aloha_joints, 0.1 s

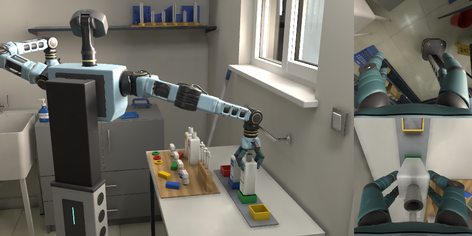R joints 93 122 -113 75 -86 70 15, 126 -709 178, 0 1 -100, -48 88 1, 50, tips 19 -32 130, 19 34 131, -19 33 131, -19 -33 131. L joints 28 112 -13 117 115 -95 111, 340 409 436, 0 0 -100, 0 -100 0, 112, tips 19 66 131, 19 -66 131, -19 -66 131, -19 66 131. Torso joints 831. Base. Camera -1424 -888 840, 91 30 -28, 31 -95 0
[0.488, 1.960, -0.230, 2.050, 2.009, -1.656, 1.930, 1.00, 0.019, 0.066, 0.131, 0.019, -0.066, 0.131, -0.019, -0.066, 0.131, -0.019, 0.066, 0.131, 1.627, 2.126, -1.971, 1.317, -1.500, 1.225, 0.255, 0.44, 0.019, -0.032, 0.130, 0.019, 0.034, 0.131, -0.019, 0.033, 0.131, -0.019, -0.033, 0.131, 0.831, 0.000, 0.000, 0.000]

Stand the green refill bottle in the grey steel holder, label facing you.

[0.488, 1.960, -0.231, 2.050, 2.009, -1.656, 1.930, 1.00, 0.019, 0.066, 0.131, 0.019, -0.066, 0.131, -0.019, -0.066, 0.131, -0.019, 0.066, 0.131, 1.646, 2.107, -2.036, 1.290, -1.485, 1.178, 0.239, 0.31, 0.019, -0.013, 0.125, 0.019, 0.002, 0.121, -0.019, 0.001, 0.121, -0.019, -0.002, 0.121, 0.831, 0.000, 0.000, 0.000]
